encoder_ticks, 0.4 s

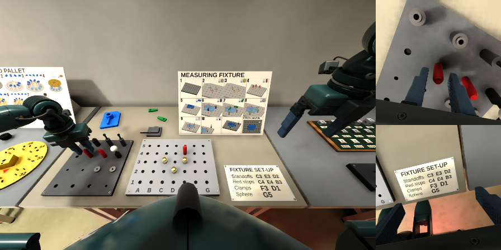R joints 112 75 -88 125 -71 106 -127, 332 -306 242, 0 0 -100, 0 -100 0, 110. L joints 97 78 -108 105 -92 79 -138, 403 411 58, 0 0 -100, 26 -97 0, 32. Torso joints 398. Base. Head 0 44. Camera 111 0 480, 72 0 -69, 0 -100 0
3325,2898,1050,3468,1236,3253,600,110,3148,2937,819,3247,1006,2942,479,32,398,0,0,2048,2048,2548

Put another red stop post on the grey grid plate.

3326,2898,1050,3468,1236,3253,600,110,3142,2935,813,3245,1002,2930,480,32,398,0,0,2048,2048,2548
